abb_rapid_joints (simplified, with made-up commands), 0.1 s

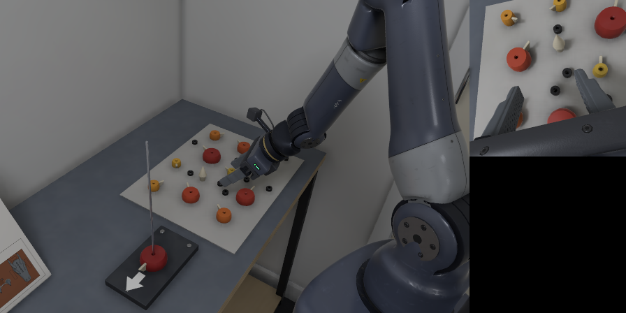R joints 4 39 117 110 27 37, 494 62 74, 54 38 -75, 57 -82 -1, 65. Torso joints 466. Base. Camera -69 516 661, 62 -51 -60, -58 -81 8
MoveAbsJ [4.3,38.5,117.3,110.2,26.9,36.7], v10, fine, tool0;
g_MoveTo 64.9;
Set_torso [465.6];
Set_base [0.0,0.0,0.0];

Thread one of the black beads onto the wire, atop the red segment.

MoveAbsJ [4.1,39.4,116.7,111.1,26.9,35.9], v40, fine, tool0;
g_MoveTo 31.9;
